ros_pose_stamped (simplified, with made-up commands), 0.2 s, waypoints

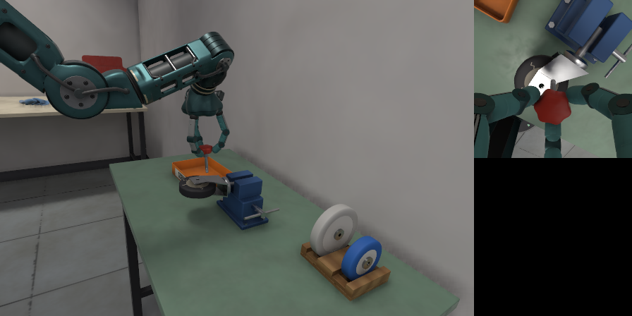R 585 47 210, 9 -2 -100, 6 -100 3, 33, tips 0 -25 152, 21 12 151, -22 13 152. Base. Camera 291 -561 446, 51 78 -36, 85 -52 6
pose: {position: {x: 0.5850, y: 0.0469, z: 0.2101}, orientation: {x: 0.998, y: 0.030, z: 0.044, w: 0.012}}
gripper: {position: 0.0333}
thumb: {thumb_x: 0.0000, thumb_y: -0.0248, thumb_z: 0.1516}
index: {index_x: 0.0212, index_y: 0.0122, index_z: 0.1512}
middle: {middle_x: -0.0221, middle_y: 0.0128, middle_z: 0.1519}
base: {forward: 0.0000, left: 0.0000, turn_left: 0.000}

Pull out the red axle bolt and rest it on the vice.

pose: {position: {x: 0.6285, y: 0.0332, z: 0.2075}, orientation: {x: 0.980, y: 0.139, z: 0.140, w: 0.038}}
gripper: {position: 0.0186}
thumb: {thumb_x: 0.0000, thumb_y: -0.0095, thumb_z: 0.1444}
index: {index_x: 0.0021, index_y: 0.0012, index_z: 0.1411}
middle: {middle_x: -0.0010, middle_y: -0.0003, middle_z: 0.1407}
base: {forward: 0.0001, left: 0.0000, turn_left: 0.000}
